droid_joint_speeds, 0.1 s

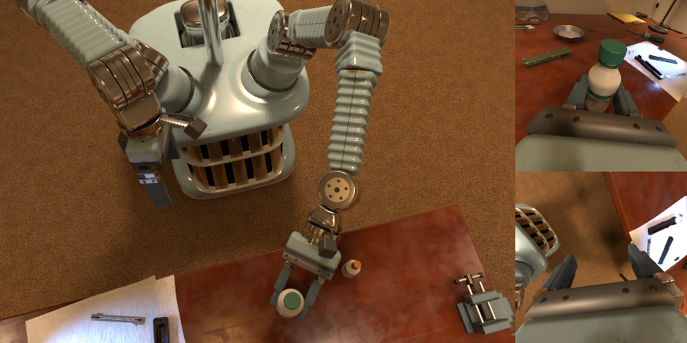R joints -43 3 -14 81 -24 86 130, 456 -159 911, 34 4 -94, 91 -26 32, 94. L joints -14 31 3 82 52 15 101, 717 0 822, 73 -60 -33, -64 -77 0, 45. Torso joints 235. Camera 748 -67 1663, -33 8 -94, 24 97 0

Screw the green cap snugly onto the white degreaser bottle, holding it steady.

[0.00, 0.00, 0.00, 0.00, 0.00, 0.00, 0.00, 0.00, 0.07, 0.03, 0.08, 0.01, 0.05, -0.03, -0.09, 0.57, 0.000]
